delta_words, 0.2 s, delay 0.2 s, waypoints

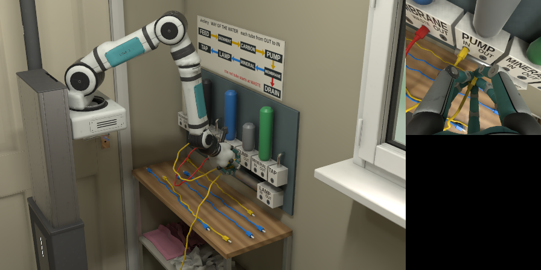R 114 946 1993, 50 68 53, 25 47 -84, 10, tips 0 -11 142, 15 -5 144, 6 11 143, -7 14 144, -13 -6 144. Base. Camera 1956, 0 38 93, 100 1 0

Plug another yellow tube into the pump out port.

R right 4 away 4 tipaway 0 open 15t499518487i479513484m484464460r509458463l527534464 B500500500
